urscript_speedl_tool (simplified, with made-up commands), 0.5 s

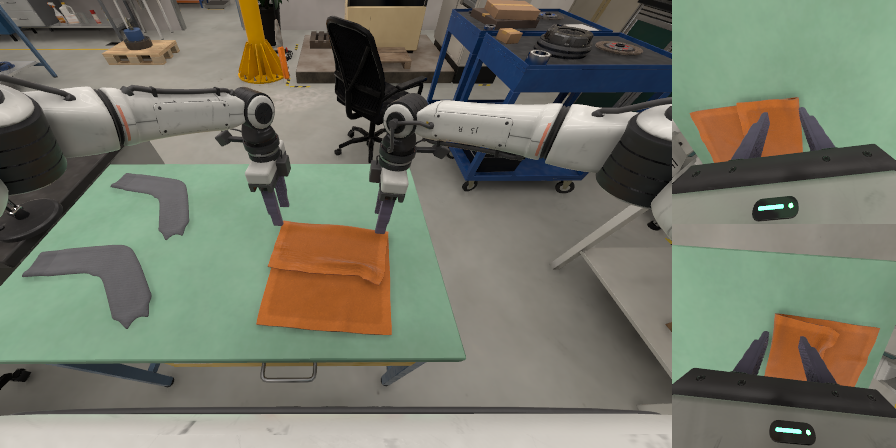R 111 472 391, -3 100 -6, -10 -6 -99, 56. L -141 472 416, 3 100 -7, 10 6 99, 56. Base. Head 0 52. Camera 704, 0 78 62, 100 0 0

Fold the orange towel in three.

right: speedl(in_tool([0.000, -0.018, 0.000, -0.08, 0.05, -0.02]), a=5)
right: rq_move(144)
left: speedl(in_tool([-0.004, 0.012, 0.001, 0.07, 0.05, -0.01]), a=5)
left: rq_move(144)
set_base([0.000, 0.000, 0.000])
set_head([0.00, 0.00])
